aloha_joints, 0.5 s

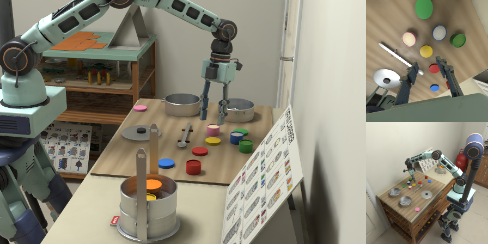R joints -7 51 17 68 -20 70 -34, 604 146 956, -8 -13 -99, 88 -48 -1, 57. Torso joints 388. Base. Camera 748 -1457 1552, -14 92 -36, 99 16 2
[-0.128, 0.892, 0.303, 1.188, -0.349, 1.226, -0.594, 0.42, 0.388, 0.000, 0.000, 0.000]

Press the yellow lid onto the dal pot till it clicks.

[-0.145, 0.915, 0.303, 1.148, -0.350, 1.243, -0.593, 0.42, 0.388, 0.000, 0.000, 0.000]
